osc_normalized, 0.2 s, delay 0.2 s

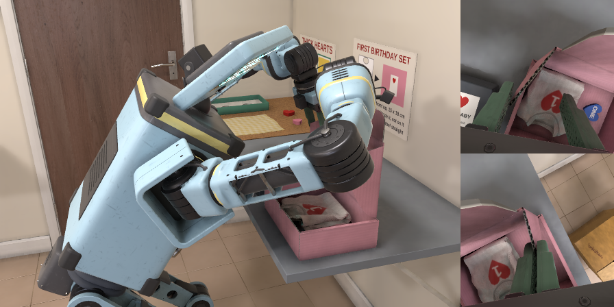R 507 -211 252, 28 -9 -96, -26 -97 1, 2. L 503 36 252, 30 4 -95, 14 -99 0, 56. Base. Camera -28 -1101 672, 21 90 -37, 97 -24 -4

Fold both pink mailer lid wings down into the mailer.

[0.000, 0.000, 0.000, 0.000, 0.000, 0.000, 0.92, -0.002, 0.009, -0.001, 0.000, 0.000, 0.000, 0.05, 0.000, 0.000, 0.000]
